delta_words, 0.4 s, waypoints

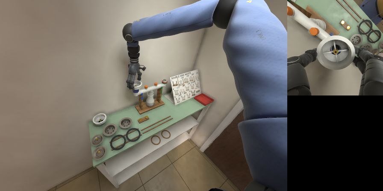R -66 404 662, -1 100 1, -45 0 -90, 95, tips 0 -60 176, 15 57 178, -15 58 178. Base. Head -8 38. Camera 718, 0 62 78, 100 0 0

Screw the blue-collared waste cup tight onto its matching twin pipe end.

R right 1 tipnear 1 cw 45 close 14t500517500i500485500m500486500 B500500500 E501500
